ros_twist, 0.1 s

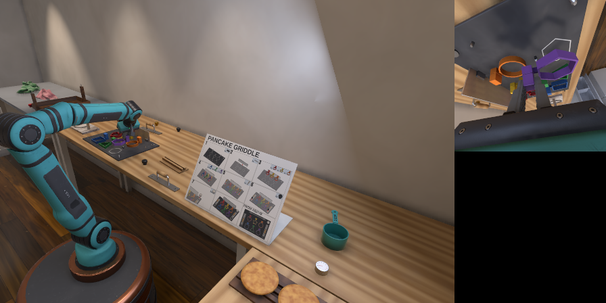R 455 215 92, 13 56 -82, -98 22 -1, 17. Base. Camera -375 -1085 695, 74 52 -43, 58 -81 3

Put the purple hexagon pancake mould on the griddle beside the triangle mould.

twist: {linear: {x: -0.014, y: 0.040, z: -0.087}, angular: {x: -0.02, y: -0.07, z: 0.18}}
gripper: {position: 0.000}
cmd_vel: {linear: {x: 0.000, y: 0.000}, angular: {z: 0.00}}
